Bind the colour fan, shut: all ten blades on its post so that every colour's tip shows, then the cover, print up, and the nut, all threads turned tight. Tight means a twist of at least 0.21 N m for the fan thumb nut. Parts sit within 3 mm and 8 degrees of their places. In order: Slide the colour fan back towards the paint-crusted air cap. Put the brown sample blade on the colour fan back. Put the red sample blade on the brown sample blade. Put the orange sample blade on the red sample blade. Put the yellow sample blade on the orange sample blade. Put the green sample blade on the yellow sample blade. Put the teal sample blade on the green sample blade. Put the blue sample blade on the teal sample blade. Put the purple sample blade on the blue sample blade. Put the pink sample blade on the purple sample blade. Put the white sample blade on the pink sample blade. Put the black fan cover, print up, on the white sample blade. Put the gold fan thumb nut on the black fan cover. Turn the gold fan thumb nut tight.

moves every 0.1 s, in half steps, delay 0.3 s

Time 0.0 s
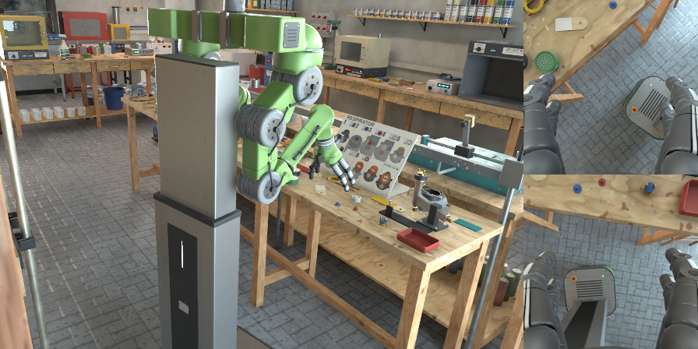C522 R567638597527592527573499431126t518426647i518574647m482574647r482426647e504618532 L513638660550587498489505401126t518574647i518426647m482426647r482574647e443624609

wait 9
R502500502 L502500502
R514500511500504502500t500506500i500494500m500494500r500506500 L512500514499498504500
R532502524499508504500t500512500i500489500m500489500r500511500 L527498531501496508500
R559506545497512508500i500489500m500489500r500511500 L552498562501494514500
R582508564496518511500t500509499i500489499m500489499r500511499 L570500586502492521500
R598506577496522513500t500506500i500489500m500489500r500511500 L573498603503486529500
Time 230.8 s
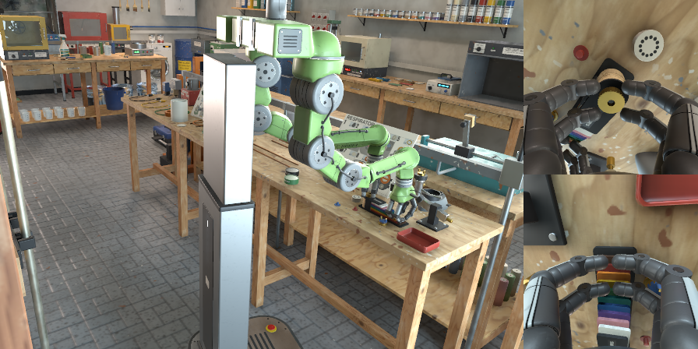C522 R640684618511599509418514444003t518490630i518509630m482510631r482491630e569622570 L617676650500600500518500598022t519519631i518481631m482481630r482519630e540612645

L498500500500392500500
Rm500503503 L498500500498392500500t500498500i500503500m500502500r500497500
L498502500498392500500t500499499i500502499r500498499
L498506500500398500500t500497498i500506497m500506498r500494498
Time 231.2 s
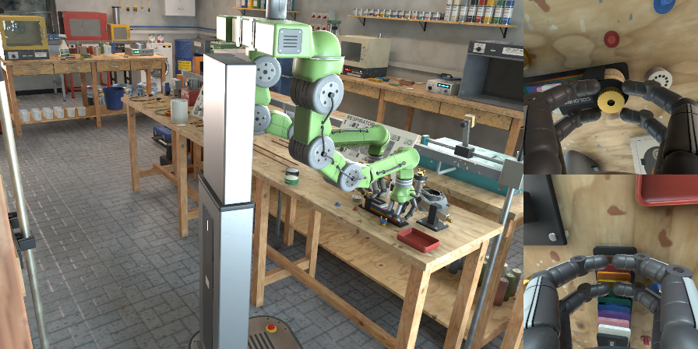C522 R640684618511599509418514444003t518490630i518509630m482510631r482491630e569622570 L617676650500600500442500581022t519519631i518481631m482481630r482519630e540609645

L500506500500436500500t500496500i500504500m500504500r500496500
L500502500500476500500i500504501m500504501r500496501
Lt500497501i500503501m500504501r500497501
Lt500497500i500504500m500504500r500496500
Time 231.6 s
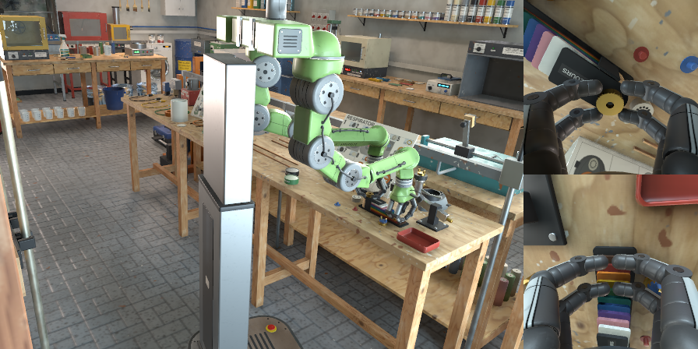C522 R640684618511599509418514444003t518490630i518509630m482509631r482491630e569622570 L617677650500600500404500528015t519516630i518485629m482485629r482515629e540607645

Lt500497500i500505500m500505500r500495500
Lt500496500i500505500m500500499r500495500
Lt500496500i500505500m500500499r500501500
Lt500496500i500499500m500499500r500502500
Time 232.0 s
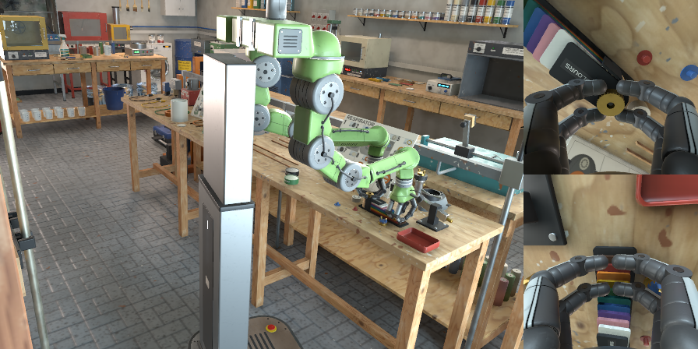C522 R640684618511599509418514444003t518490630i518509630m482509631r482491630e569622570 L617677650500600500403500526007t519512630i518489630m482488631r482511630e540607645

Lt500499499i500504498m500505498r500496498
Rm500504503 Lt500496496i500509494m500511495r500490495
Li500511494m500512494r500488494
L498498500500508500500
L498498500500550500500t499496497i500510494m500511494r500489494
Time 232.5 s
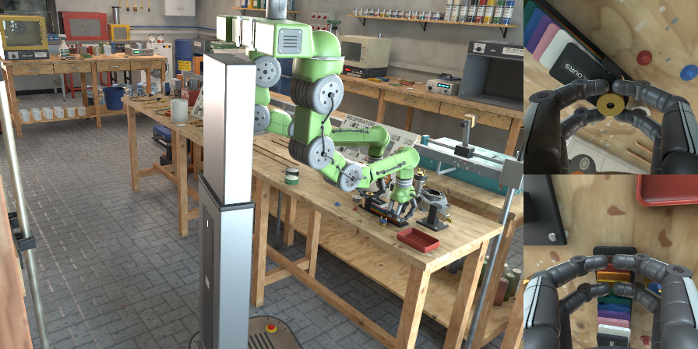C522 R640684618511599509418514444003t518490630i518509630m482509631r482491630e569622570 L617677650500600500403500526001t519509630i518491630m482489630r482510630e540607645

Re500500500 L498496500500594500500t499495497i500511493m500511493r500487493e500518500
L498496500500618500500i500512492m500512492r500486492
L498496500500622500500t500495496
L498496500500622500500
